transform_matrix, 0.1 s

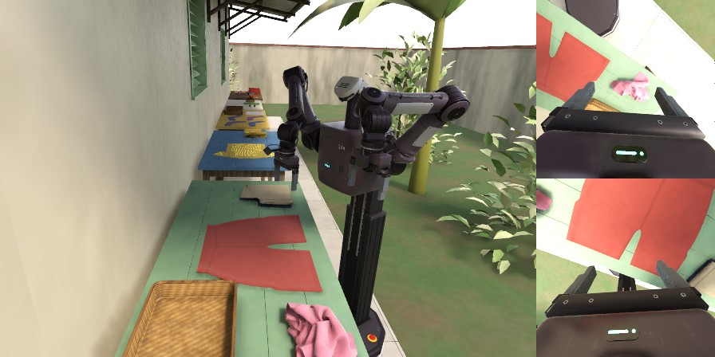R 375 -27 1134, 0 0 -100, 0 -100 0, 110. L 356 368 1248, 0 -1 -100, 1 100 -1, 110. Base. Camera 1124 1005 1625, -51 -79 -35, -85 53 3
right matrix: 1.000 0.000 -0.001 0.375 0.000 -1.000 -0.001 -0.027 -0.001 0.001 -1.000 1.134; gripper: 0.110
left matrix: -1.000 0.006 0.000 0.356 0.006 1.000 -0.015 0.368 -0.001 -0.015 -1.000 1.248; gripper: 0.110
base: 0.000 0.000 0.000

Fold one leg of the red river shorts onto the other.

left matrix: -0.999 0.032 0.007 0.350 0.032 0.998 -0.054 0.370 -0.009 -0.054 -0.999 1.244
